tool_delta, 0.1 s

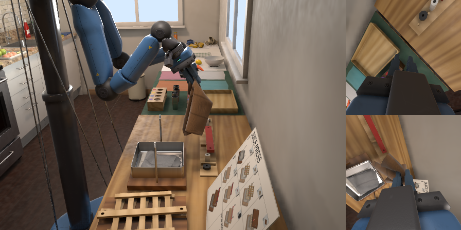R 78 345 1121, 55 83 0, 82 -54 -19, 12. L 106 537 1650, 34 94 -1, -83 30 -47, 23. Base. Camera 709, -1 40 92, 100 3 0

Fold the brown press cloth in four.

R546502498498503511494 L500500500 B500500500
